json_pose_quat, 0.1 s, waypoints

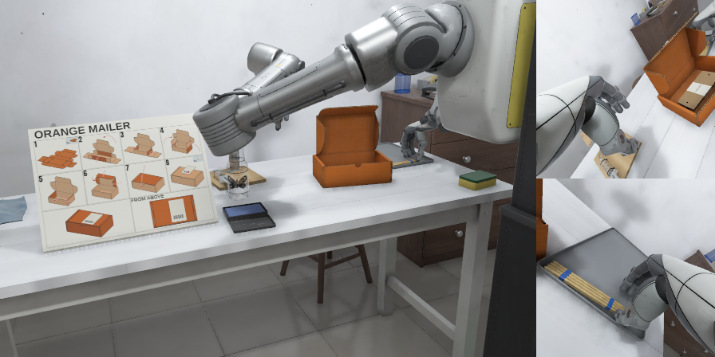R 651 -215 778, 7 0 -100, 99 10 7, 33, tips 15 26 134, 25 75 135, 7 76 135, -11 76 131. L 604 290 963, 12 -7 -99, -84 52 -14, 59, tips 12 -13 134, 25 -88 135, 7 -88 135, -12 -89 131. Base. Camera -699 803 1263, 89 -32 -32, -35 -94 -3
{"right": {"position": [0.651, -0.215, 0.778], "rotation": [0.025, 0.669, 0.742, 0.024], "gripper": 0.033, "thumb": [0.015, 0.026, 0.134], "index": [0.025, 0.075, 0.135], "middle": [0.007, 0.076, 0.135], "ring": [-0.011, 0.076, 0.131]}, "left": {"position": [0.604, 0.290, 0.963], "rotation": [0.034, -0.487, 0.871, -0.059], "gripper": 0.059, "thumb": [0.012, -0.013, 0.134], "index": [0.025, -0.088, 0.135], "middle": [0.007, -0.088, 0.135], "ring": [-0.012, -0.089, 0.131]}, "base": [0.000, 0.000, 0.000]}

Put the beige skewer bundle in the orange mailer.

{"right": {"position": [0.670, -0.212, 0.774], "rotation": [0.025, 0.669, 0.743, 0.024], "gripper": 0.034, "middle": [0.007, 0.076, 0.136], "ring": [-0.011, 0.077, 0.131]}, "left": {"position": [0.604, 0.290, 0.962], "rotation": [0.031, -0.488, 0.870, -0.060], "middle": [0.006, -0.088, 0.135]}}
